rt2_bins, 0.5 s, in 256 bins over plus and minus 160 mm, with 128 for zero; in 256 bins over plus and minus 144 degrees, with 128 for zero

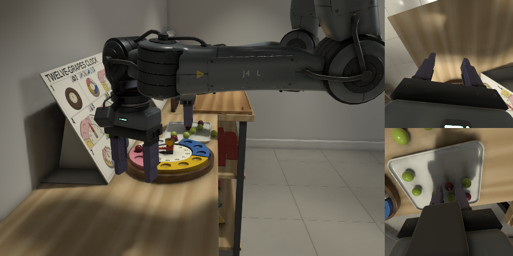R 395 -304 39, 0 0 -100, 26 -97 0, 29. L 300 250 122, 0 0 -100, 99 -16 0, 59. Base. Camera 14 746 403, 31 -89 -33, -94 -33 0

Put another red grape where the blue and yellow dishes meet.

0 128 128 118 128 128 128 202 128 128 128 128 128 128 94 128 128 128
